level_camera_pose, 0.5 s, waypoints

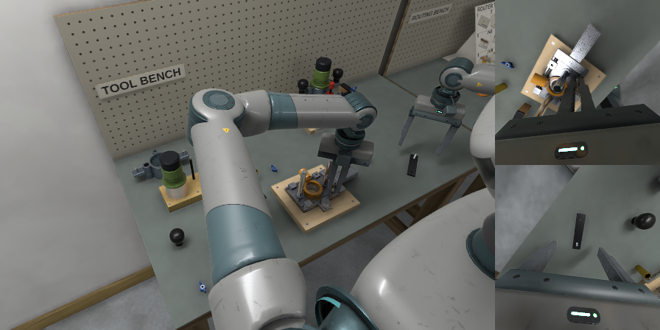R 562 699 774, 0 100 0, -90 1 43, 104. L 251 696 601, 0 100 0, 95 0 -30, 12. Base. Camera 761, 0 71 70, 100 0 0
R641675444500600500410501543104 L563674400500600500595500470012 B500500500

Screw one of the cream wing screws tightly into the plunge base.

R640675444 L563674400500600500546500411000
